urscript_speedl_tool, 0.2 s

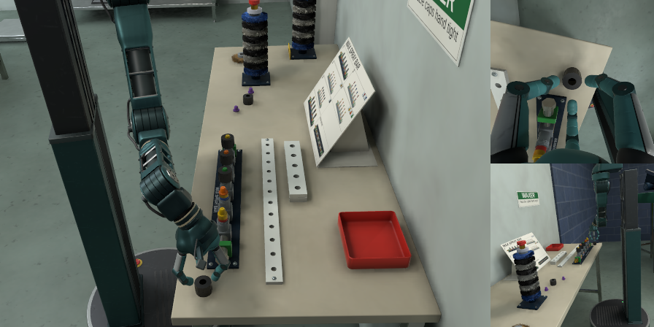R -127 829 745, 0 100 0, -94 0 34, 48, tips 0 -32 152, 28 16 152, -28 16 153. Base. Camera 895, -2 58 81, 100 3 0

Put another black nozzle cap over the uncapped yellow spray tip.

speedl(in_tool([0.001, 0.000, 0.018, 0.00, 0.00, 0.00]), a=5)
rq_move(172)
set_thumb([0.000, 0.000, 0.000])
set_index([0.000, 0.000, 0.000])
set_middle([0.000, 0.000, 0.000])
set_base([0.000, 0.000, 0.00])
